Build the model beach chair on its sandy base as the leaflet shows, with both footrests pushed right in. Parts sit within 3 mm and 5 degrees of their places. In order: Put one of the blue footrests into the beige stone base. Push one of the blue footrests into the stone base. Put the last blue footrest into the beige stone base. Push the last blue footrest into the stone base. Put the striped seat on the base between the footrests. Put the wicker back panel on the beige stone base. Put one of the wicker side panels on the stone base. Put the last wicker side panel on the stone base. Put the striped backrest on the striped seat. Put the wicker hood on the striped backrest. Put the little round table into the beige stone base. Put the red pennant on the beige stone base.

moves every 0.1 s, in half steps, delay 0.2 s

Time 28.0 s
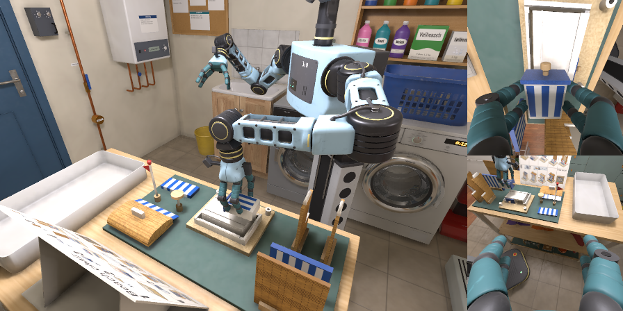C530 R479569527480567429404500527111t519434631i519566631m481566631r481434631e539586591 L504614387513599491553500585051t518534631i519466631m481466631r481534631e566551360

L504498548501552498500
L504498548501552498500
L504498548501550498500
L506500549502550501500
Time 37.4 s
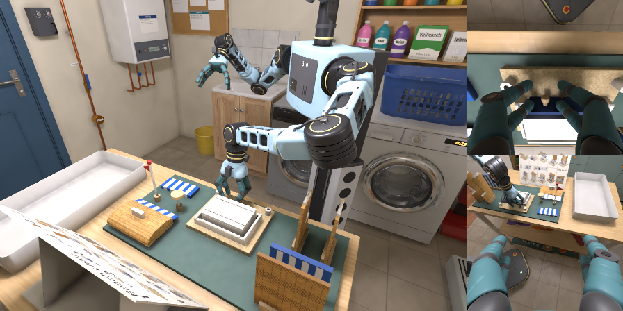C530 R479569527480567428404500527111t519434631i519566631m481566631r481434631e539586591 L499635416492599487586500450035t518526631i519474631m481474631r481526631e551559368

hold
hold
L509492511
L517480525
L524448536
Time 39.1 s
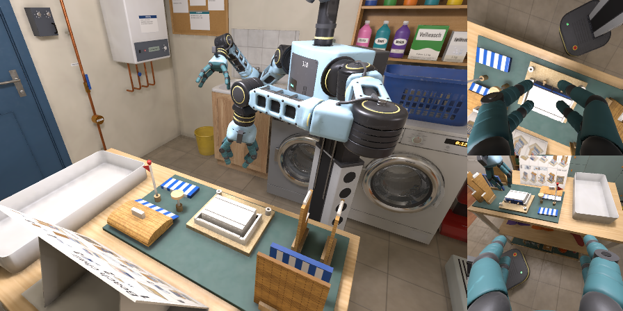C530 R479569527480567428404500527111t519434631i519566631m481566631r481434631e539586591 L504596417488598518598514488035t518526631i519474631m481474631r481526631e569547359

L506422477533466503500
L505422479533466503500
L505422479533466503500
L507424479533464503500
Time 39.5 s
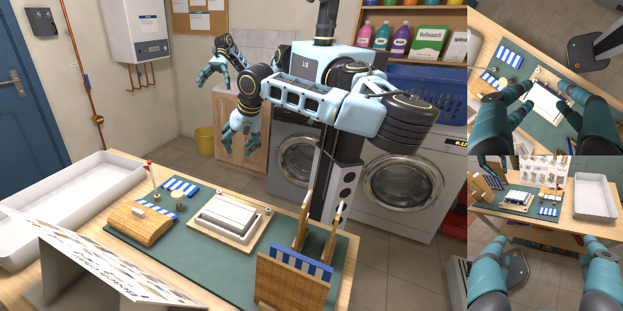C530 R479569527480567428404500527111t519434631i519566631m481566631r481434631e539586591 L504584414481593532598516510035t518526631i519474631m481474631r481526631e579544357

L507424479535464504500
L507422479535464504500
L505422480535466504500
L507422481533466503500
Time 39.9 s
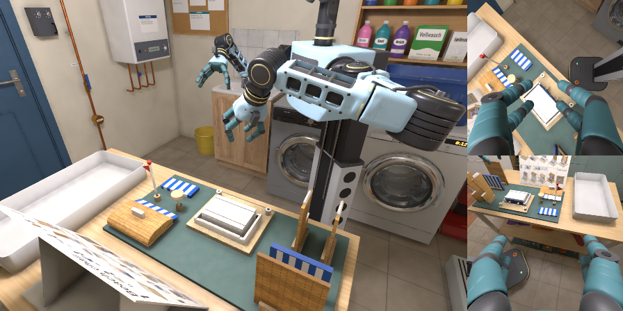C530 R479569527480567428404500527111t519434631i519566631m481566631r481434631e539586591 L505571411472585544594514532035t518526631i519474631m481474631r481526631e589542357

L505424480533466503500
L507424481533466503500
L507424481533466503500
L508434484529470502500
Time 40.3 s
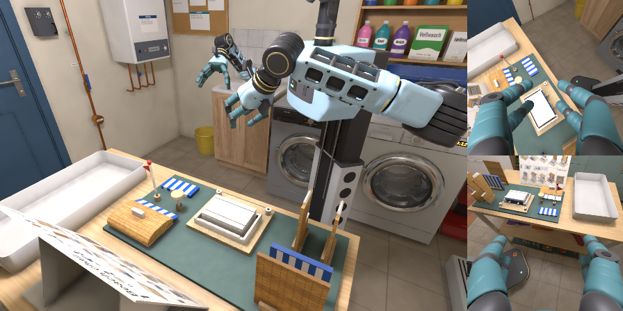C530 R479569527480567428404500527111t519434631i519566631m481566631r481434631e539585591 L505559408462576552586508551035t518526631i519474631m481474631r481526631e596541358

L506448487523476502500
L505468493515486501500
L503484497508492501500
hold
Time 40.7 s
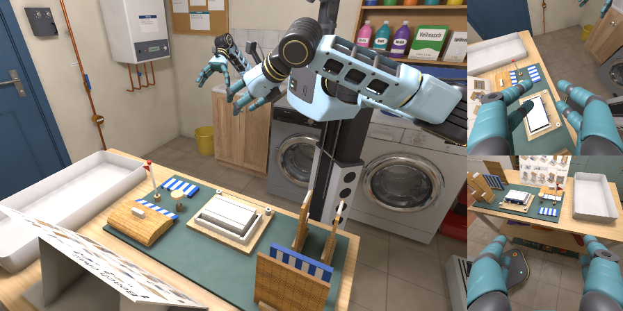C530 R479569527480567428404500527111t519434631i519566631m481566631r481434631e539585591 L506550405453568556577501564035t518526631i519474631m481474631r481526631e601541359

hold
L502498501
hold
B501499503
B503497513
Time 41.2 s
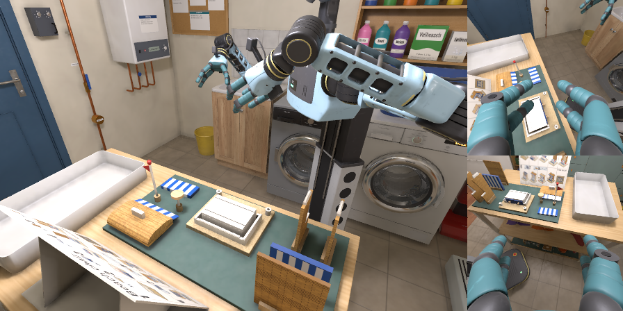C530 R479569527480567429404500527111t519434631i519566631m481566631r481434631e539585591 L506549405452567556576500565035t518526631i519474631m481474631r481526631e601540359

B506494527
B510491541
B513489554
B516487564
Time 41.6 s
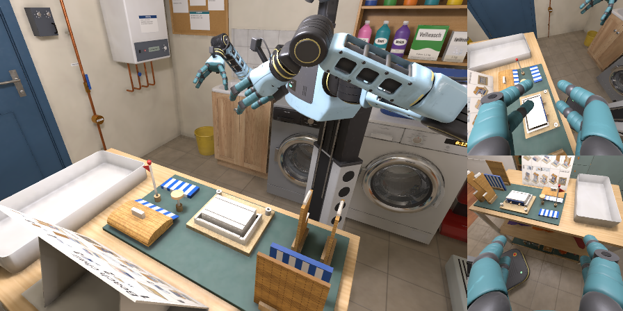C530 R474568521485567427402500520111t519434631i519566631m481566631r481434631e529585589 L509549401448567553572500570035t518526631i519474631m481474631r481526631e607540361

B518485572
B519484576
B520484578
B519485577
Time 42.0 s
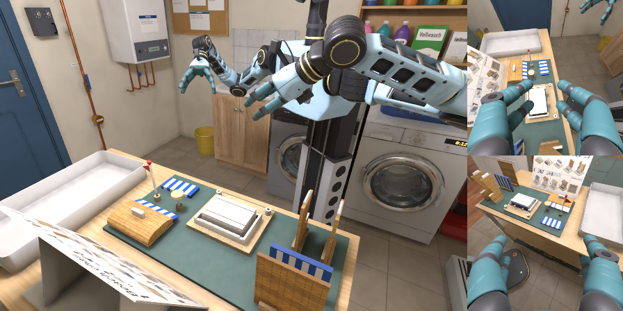C530 R461569501500567426400500501111t519434631i519566631m481566631r481434631e502585579 L519549391439567542556500583035t518526631i519474631m481474631r481526631e623540371

B518485573
B516487566
B514488556
B511491544
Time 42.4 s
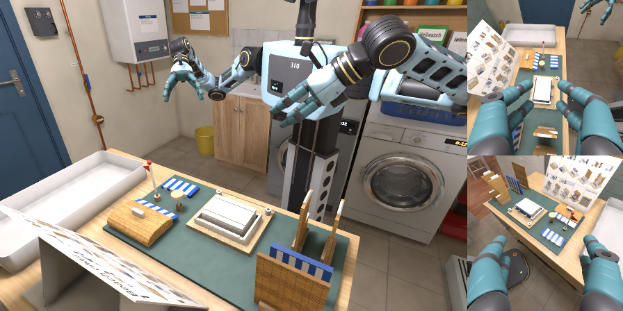C530 R452569478515567427402500480111t519434631i519566631m481566631r481434631e476585562 L532549382432567528538500592035t518526631i519474631m481474631r481526631e638540385

B507494530
B504497515
hold
hold
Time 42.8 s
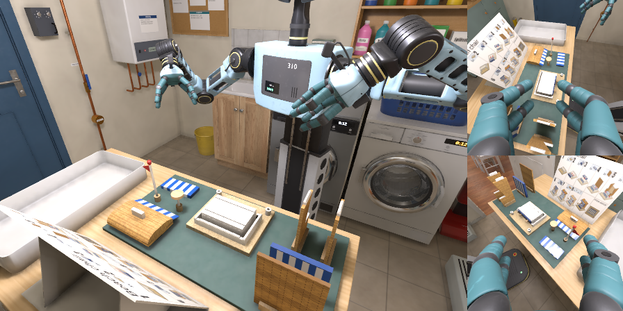C530 R450569467522567429404500471111t519434631i519566631m481566631r481434631e466585553 L538549379429567522529500596035t518526631i519474631m481474631r481526631e644540392

hold
hold
hold
R501504503 L501504503
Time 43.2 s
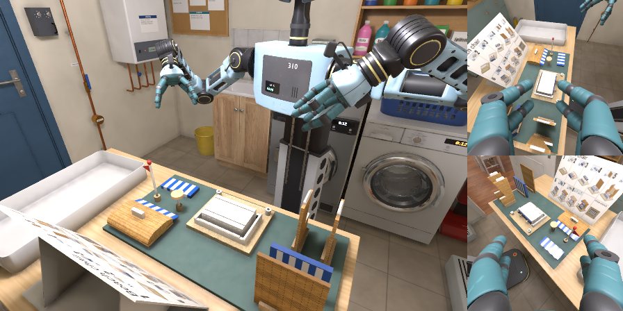C530 R450569467522567429404500471111t519434631i519566631m481566631r481434631e466585553 L538549379429567522529500596035t518526631i519474631m481474631r481526631e644540391

R501514503e500514500 L501514503e500514500
R503528503e500530500 L503528503e500530500
R502546501e498546499 L501544503e498546499
R502560501e502558501 L502558501e500556500
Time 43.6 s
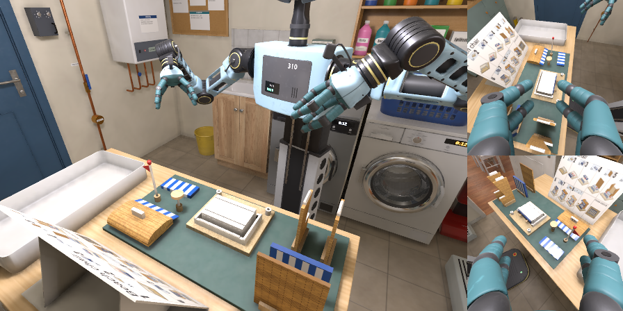C530 R450571467522567429404500471111t519434631i519566631m481566631r481434631e466587553 L538551379429567522529500596035t518526631i519474631m481474631r481526631e644542391

R500570500e506564502 L500570500e501560503
R501566503e504564501 L502566501e501560503
R501564503e502562501 L501564503e502560501
R501558503e500560500 L503560503e500560500
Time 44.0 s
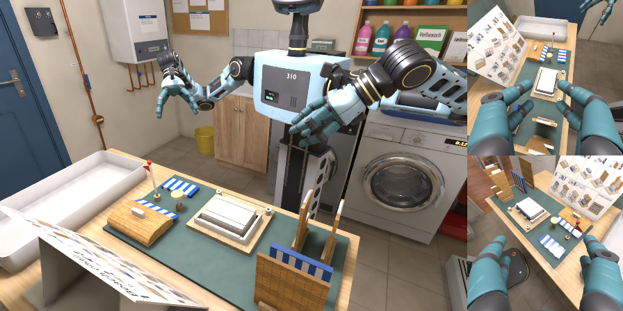C530 R450581467522567429404500471111t519434631i519566631m481566631r481434631e467597554 L538561379429567522529500596035t518526631i519474631m481474631r481526631e644551392

R501558503e500558500 L501558503e500560500
R501556503e498556499 L501556503e498558499
R501556503e500558500 L501556503e498560499
R501556503e500558500 L501558503e500558500
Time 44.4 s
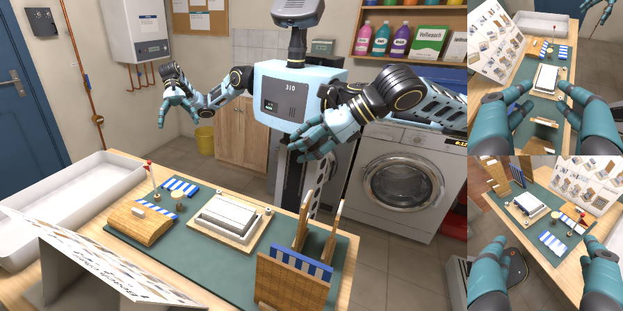C530 R450590467522567429404500471111t519434631i519566631m481566631r481434631e467606554 L538570379429567522529500596035t518526631i519474631m481474631r481526631e644560392

R501556503e498556499 L501556503e498558499
R502558501e500558500 L501558503e500558500
R502556501e498556499 L501554503e498558499
R502546501e494552498 L502546501e497558497
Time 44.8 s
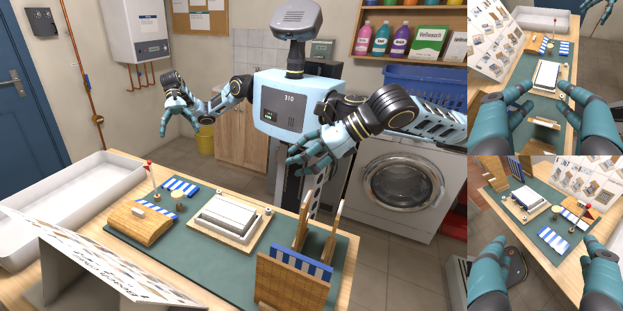C530 R450600467522567429404500471111t519434631i519566631m481566631r481434631e467616554 L538580379429567522529500596035t518526631i519474631m481474631r481526631e644570392

R501532503e491540497 L502532501e496548494
hold
hold
hold
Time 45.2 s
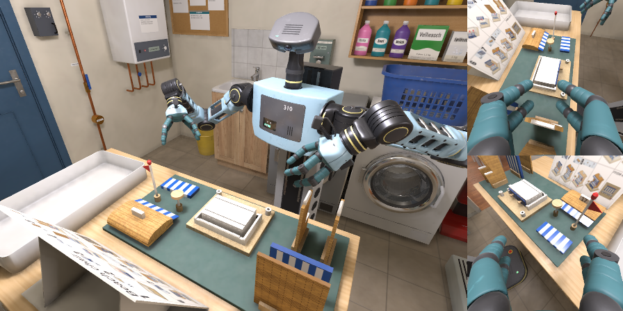C530 R450606467522567429404500471111t519434631i519566631m481566631r481434631e466623553 L538586379429567522529500596035t518526631i519474631m481474631r481526631e644578391

hold
R498508493503492503500t500509500i500491500m500491500r500509500
R496514482505484504500t500512500i500488500m500488500r500512500
R493520470510472508500t500511500i500489500m500489500r500511500
R492526461511466510500t500510499i500490499m500490499r500510499
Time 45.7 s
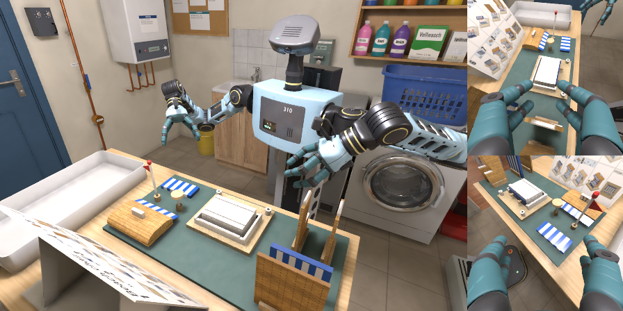C530 R450606467523568430405500469105t519439632i519561632m481561632r481439632e464622553 L538586379429567522529500596035t518526631i519474631m481474631r481526631e643578391

R491530459514460513500t500503501i500496501m500496501r500504501
R490532456514458513500t500511501i500483501m500483501r500517501 L501500503
R490530454514458513500t500503500i500496500m500496500r500504500
R490530454512458513500t500511500i500484500m500484500r500516500e462474434
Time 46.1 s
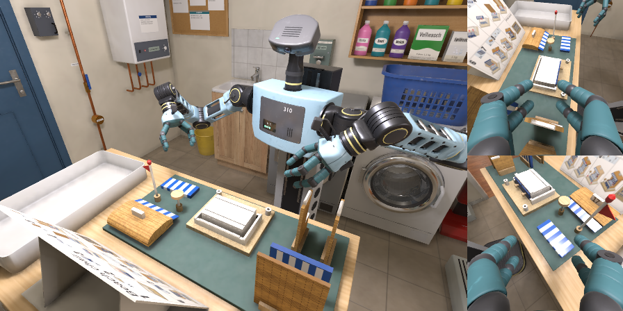C530 R449611461531574440413498451084t519450632i519551632m481551632r481449632e457616547 L538586379429567522529500596035t518526631i519474631m481474631r481526631e643578391

R491530452512458513500t500498499i500503499m500503499r500497499e463470434
R491532452514458513500i500505499m500505499r500495499e466466433
R490532454514458513500e470466433
R493532453514458513500e474466429
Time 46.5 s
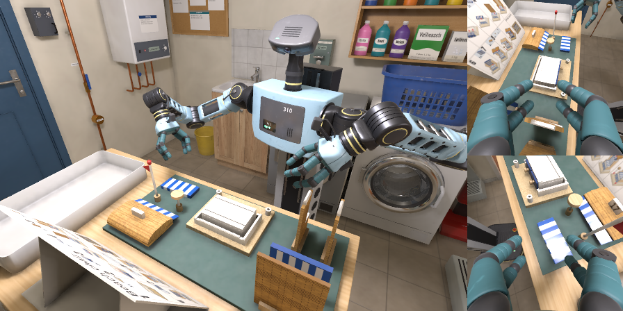C530 R447616454539580454427497432068t519456632i519541632m481541632r481459632e451612537 L538586379429567522529500596035t518526631i519474631m481474631r481526631e644578391

R497538453514460513500t500499500e480470430
R502546452512462513500e485474433
R509552461509472511500e491482452
R516554472506482508500e498496474
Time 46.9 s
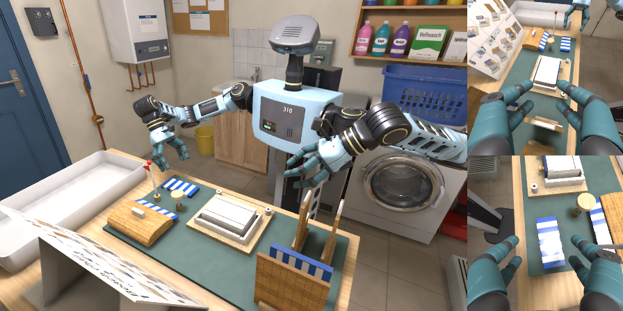C530 R446622446542586471445499417077t519453631i519547631m481547631r481453631e447607525 L538586379429567522529500596035t518526631i519474631m481474631r481526631e644578391

R513540486
R510522495
hold
hold
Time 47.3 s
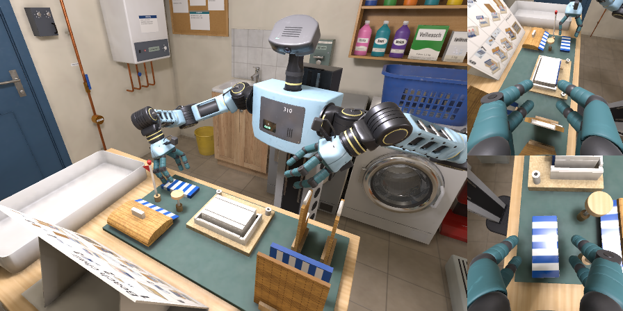C530 R448630441541588479454500411078t519453631i519547631m481547631r481453631e447606522 L538586379429567522529500596035t518526631i519474631m481474631r481526631e644578391

hold
R507512498498500499500
R515526494
R522540491
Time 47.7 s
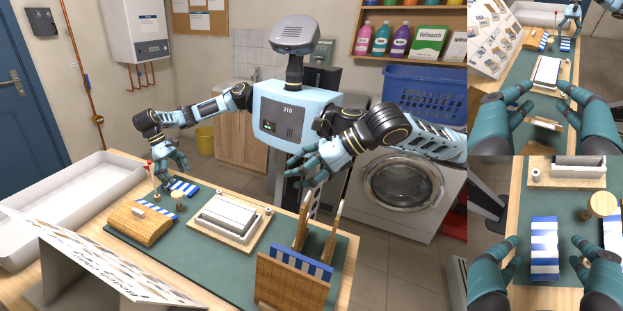C530 R448631441541589479454500411078t519453631i519547631m481547631r481453631e447606522 L538586379429567522529500596035t518526631i519474631m481474631r481526631e644578391

R525546490
R524542491
R519532494
R511520498
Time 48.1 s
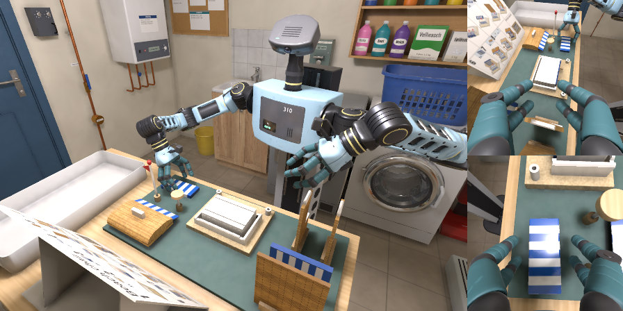C530 R452637439542588478454500411078t519453631i519547631m481547631r481453631e448609523 L538586379429567522529500596035t518526631i519474631m481474631r481526631e644578391

hold
hold
hold
hold
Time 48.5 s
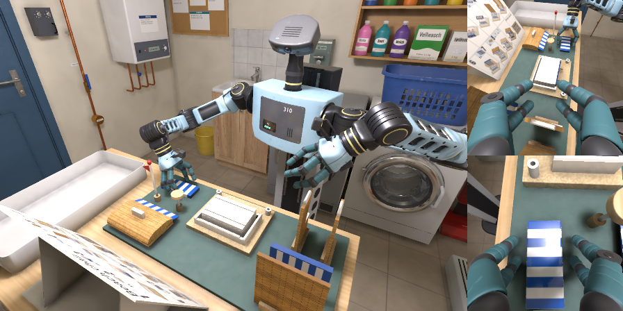C530 R453640439542588478454500411078t519453631i519547631m481547631r481453631e449610523 L538586379429567522529500596035t518526631i519474631m481474631r481526631e644578391

Rt500512500i500488500m500488500r500512500
hold
Rt500511500i500489500m500489500r500511500
Rt500502500i500496500m500496500r500504500
Rt500509499i500486498m500486498r500515498
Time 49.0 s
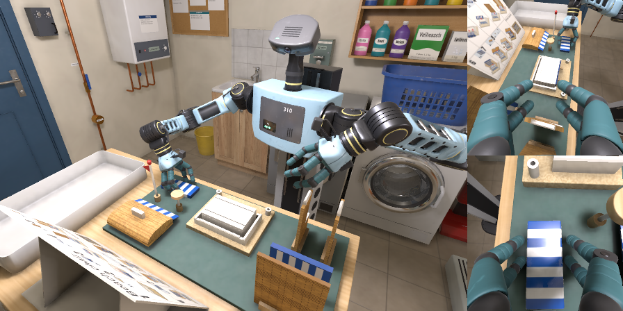C530 R453640439542588478454500411056t519464631i519537631m481537631r481463631e449610523 L538586379429567522529500596035t518526631i519474631m481474631r481526631e644578391

Rt500517496i500474493m500473493r500527493
Rt500520494i500469490m500467490r500534490
Rt500495501i500507501m500496500r500504500
Rt500488503m500496500r500504500
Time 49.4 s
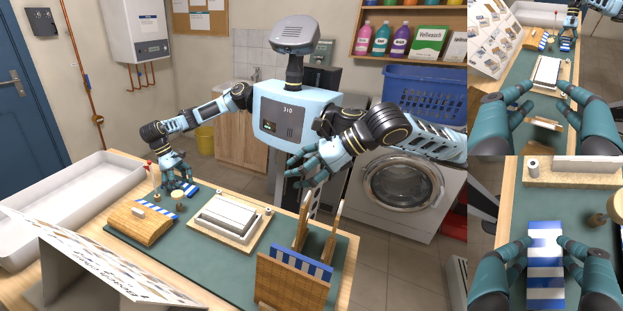C530 R453640439542588478454500411017t519480628i519514626m481535631r481465631e449610523 L538586379429567522529500596035t518526631i519474631m481474631r481526631e644578391

Rm500495500r500505500
Ri500509502m500493500r500507500
hold
Rm500491499r500508499
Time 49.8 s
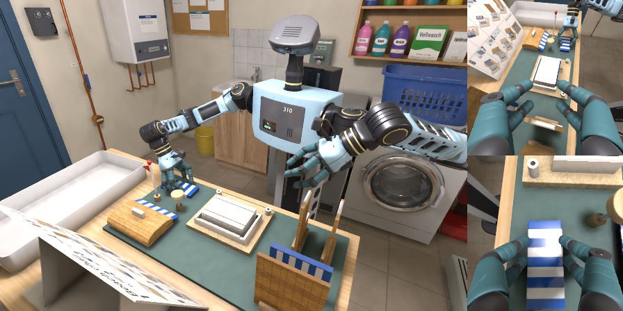C530 R453640439542588478454500411045t519469631i519530631m481536631r481464631e449610523 L538586379429567522529500596035t518526631i519474631m481474631r481526631e644578391

Rr500509499
R501496503m500490499r500510499
R501478503m500489499
R504458499r500511498
R519436483m500488498r500512498
R538424464498500499500m500487498r500513498
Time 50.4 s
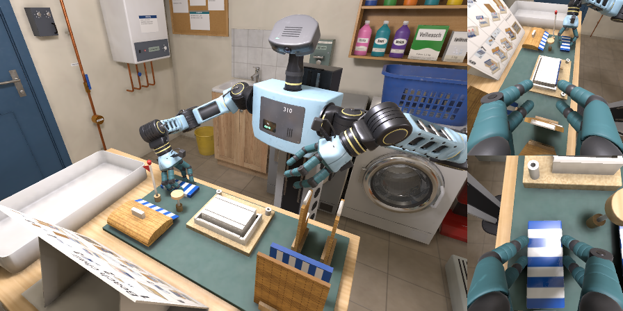C530 R453637439542588478454500411046t519468631i519531631m481535632r481464632e449610522 L538586379429567522529500596035t518526631i519474631m481474631r481526631e644578391

R559422444497502501500r500513498
R574430433496502501500m500486498r500514498
R585436426495502502500m500485497
R588442423495502502500m500484497r500515497
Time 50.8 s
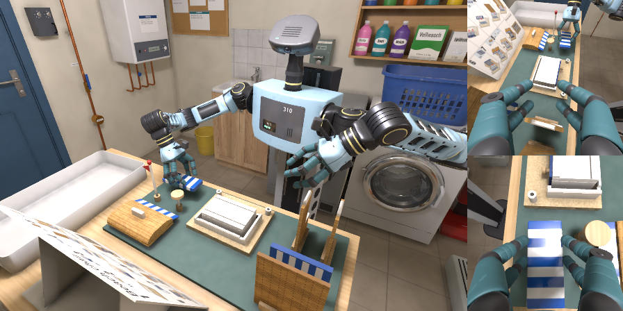C530 R461626431541588477453499412046t519468631i519531631m481535632r481465631e448607514 L538586379429567522529500596035t518526631i519474631m481474631r481526631e644578391

R590450419r500516497
R592458418496502501500m500483497r500517497
R593468414496504501500r500518497
R595476415493504502500m500482497
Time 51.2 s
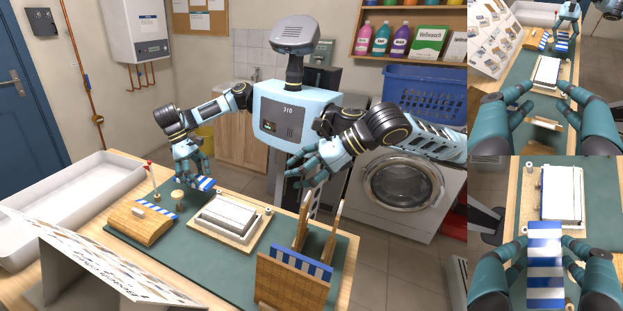C530 R475618418540588475453497412046t519468631i519531631m481535631r481465631e450603500 L538586379429567522529500596035t518526631i519474631m481474631r481526631e644578391

R596484413r500519496
R595492415493504502500m500481496r500520496
R587510420m500480496e551496427
R577528431495504502500r500521496
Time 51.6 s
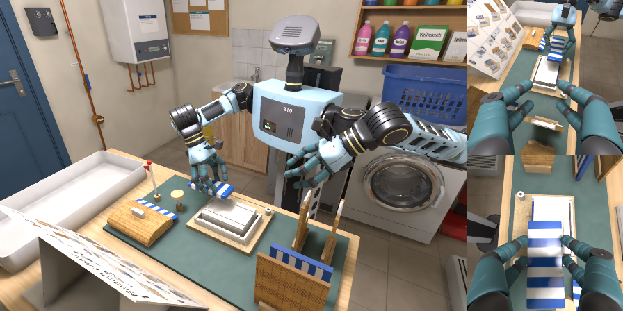C530 R490615404538588473451495413046t519468631i519531631m481535631r481465631e456600486 L538586379429567522529500596035t518526631i519474631m481474631r481526631e644578391

R552540453m500479496
R530542474496502501500r500522495
R511530491m500478495r500523495
Rm500477495
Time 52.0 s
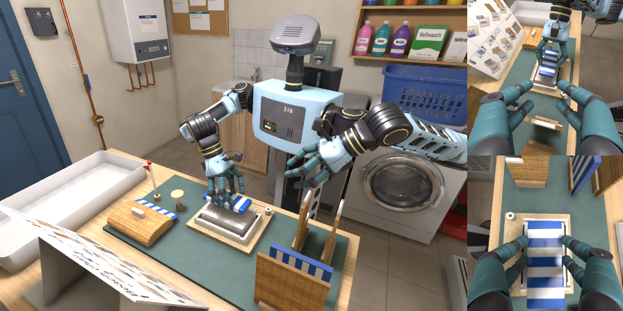C530 R500620394537588471450493414046t519468631i519531631m481535631r481465631e463601479 L538586379429567522529500596035t518526631i519474631m481474631r481526631e644578391

R499506502r500524495
Rm500476494
Rr500525494
Rm500475494
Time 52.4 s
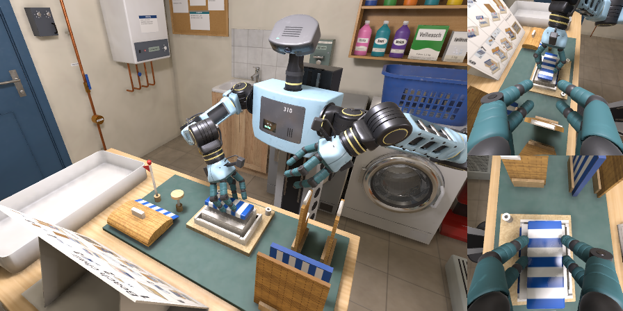C530 R500622394537588470450492414046t519468631i519531631m481535631r481465631e463603479 L538586379429567522529500596035t518526631i519474631m481474631r481526631e644578391

Rr500526494
Rm500474494r500527494
Rr500527493
Rm500473493r500528493
hold
Rm500472493r500529493
Rr500529492
Rm500471492r500530492
R499498504m500470492
Rr500531492
Rm500469491r500532491
hold
Rm500468491
Rr500533490
Rm500467490
R501502504r500534490
R501510504m500466490
R501514504502500501500r500535489
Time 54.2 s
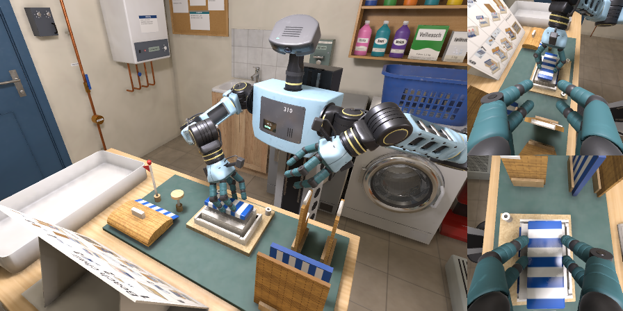C530 R500622394537588470450492414046t519468631i519531631m481535631r481465631e463603479 L538586379429567522529500596035t518526631i519474631m481474631r481526631e644578391

R501516504m500465489
R502512505r500536489
R504508508r500536488
R504504508503500499500m500464488r500537488
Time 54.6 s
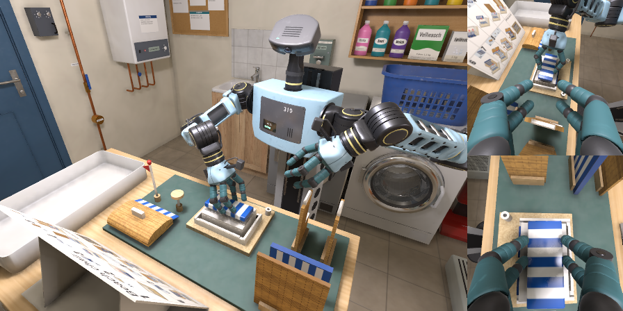C530 R500624394537588471450493414046t519468631i519531631m481535631r481466631e463604480 L538586379429567522529500596035t518526631i519474631m481474631r481526631e644578391

R501502504508500496500m500463488
R499502502511500493500
R498502499511500493500m500462487r500537487
Rr500538487
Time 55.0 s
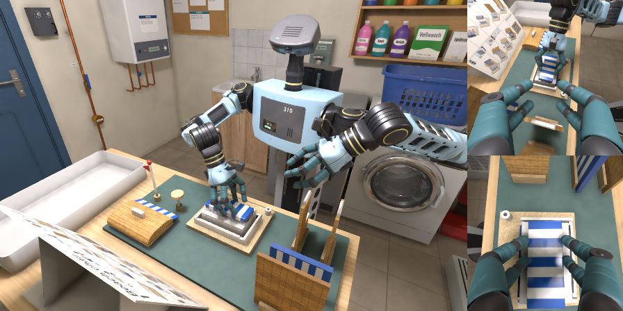C530 R500625394538588473450495414046t519468631i519531631m481535631r481466631e463603479 L538586379429567522529500596035t518526631i519474631m481474631r481526631e644578391

R499500502m500461487
Rm500461486r500539486
Rm500460486
hold
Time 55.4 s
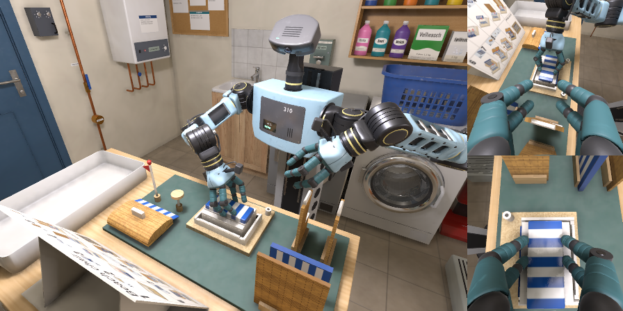C530 R500626394540588476449500414046t519468631i519531631m481535631r481466631e464603478 L538586379429567522529500596035t518526631i519474631m481474631r481526631e644578391

Rm500459485
Rt500493500i500507500m500465489r500534489
Rt500489500i500511500m500469491r500530491
Ri500510500m500471492r500528492
Rm500472493r500527493
Rm500473493r500525493
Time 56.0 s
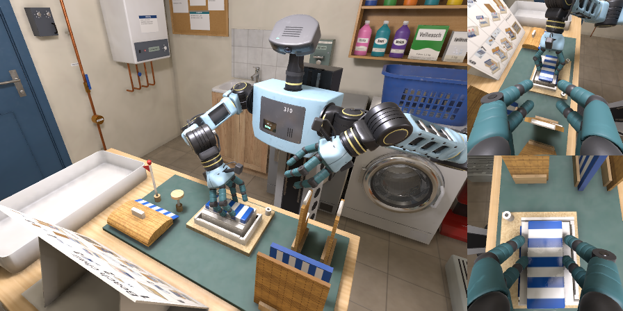C530 R500626394540588476449500414064t519459631i519540631m481535631r481466631e464603478 L538586379429567522529500596035t518526631i519474631m481474631r481526631e644578391

Rm500475494r500524494
Rm500476494r500523494
Rm500477495r500521495
Rm500479495r500520495
Rm500480495r500519496
Rm500482496r500517496
Rm500483496r500516497
Rm500484497r500515497
Rm500486497r500513497
Rm500487498r500512498
Rm500488498r500510498
Rm500490499r500509499
Rm500491499r500508499
Rm500492499r500507499
Rm500494499r500505500
Rm500495500r500504500
Rm500496500r500503500
Rm500497500r500502500
Rm500498500r500501500
Rm500499500r500499500
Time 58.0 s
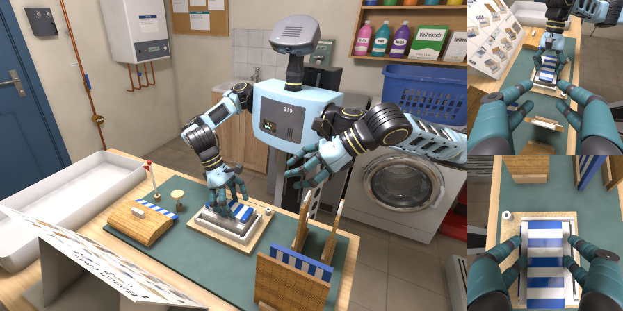C530 R500626394540588476450500414068t519458631i519542631m481536631r481463631e464603478 L538586379429567522529500596035t518526631i519474631m481474631r481526631e644578391

Rm500501500r500498500
Rm500502500r500497500
Rm500502500r500496500
Rm500503500r500496500
Rm500504500
Rm500504500r500498500
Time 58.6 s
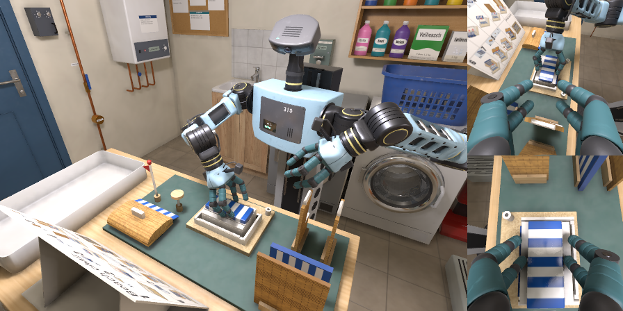C530 R500626394540588476450500414068t519458631i519542631m481538631r481460631e464603478 L538586379429567522529500596035t518526631i519474631m481474631r481526631e644578391

hold
hold
R496478505 L499502478499502497500t500498500i500503500m500503500r500497500
R490458511 L497504453496506492500t500491498i500514497m500514497r500486497
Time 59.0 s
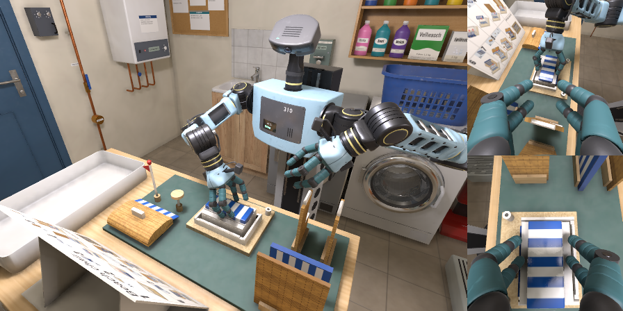C530 R500626394540588476450500414068t519458631i519542631m481542631r481458631e464603478 L538586379429567522529500596035t518526631i519474631m481474631r481526631e644578391

R476434526498504499500 L497506418494510487500t500497499i500504499m500505499r500495499
R464424543497510497500 L494508396493512485500t500490497i500515495m500515495r500485495
R448428571494518494500 L494510384491512482500t500502501i500496501m500496501r500504501
R436438594491526490500e445518587 L494510377491514482500i500495502
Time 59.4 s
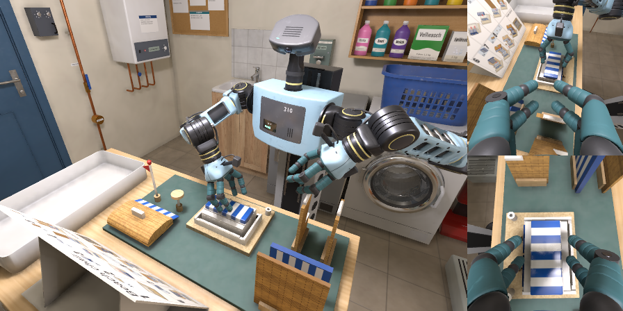C530 R497618397540588475448499415068t519458631i519542631m481542631r481458631e461600480 L538587368434571524534500594020t518519629i519483629m481483629r481517629e637578386

R428448610489530490500e444528607 L494510377489514482500m500492503r500508503
R425452618489532490500e449528616 L492510377489514482500
R425454618489532490500 L493512375489512482500
R425456618489532490500 L493514375489512482500
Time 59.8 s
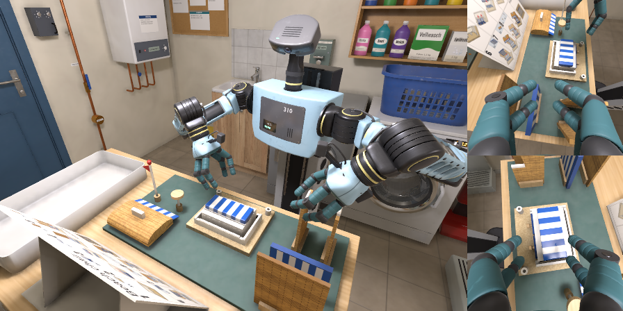C530 R487608412539584463435497424068t519458631i519542631m481542631r481458631e452603495 L537589348443578526541500591027t518522631i519479631m481479631r481521631e623579377

R425456618489532488500 L489520378489512482500
R426456621489532488500 L486528389489512482500
R426456621489532488500 L479538425491510484500
R427456619491532490500 L477544462
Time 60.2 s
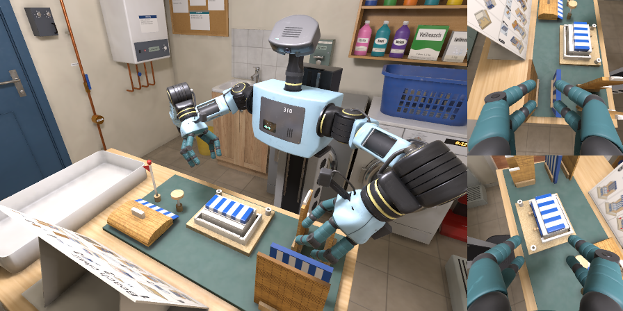C530 R475601430536579450422496437068t519458631i519542631m481542631r481458631e447605517 L536592327452584527548500588027t518522631i519478631m481478631r481522631e602576371

R427454619491532490500e512486636 L482534490
R430454617489534490500e524482633
R428454617489534490500
R429458613489532490500
